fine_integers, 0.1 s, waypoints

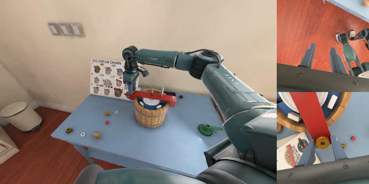R 547 -181 206, 0 0 -100, -72 69 1, 36. L 387 331 330, 0 0 -100, -44 -90 0, 34. Base. Head -23 39. Camera 108 -33 562, 72 -30 -63, -39 -92 0
54657,-18062,20583,12305,-28868,-70,3643,38708,33081,33043,-30604,7053,23,3401,0,0,0,-4013,6797

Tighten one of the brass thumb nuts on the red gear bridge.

54715,-18172,20613,21853,-22597,-133,3643,38684,33056,33075,-30512,7230,104,3401,-2,3,-1,-3843,6796
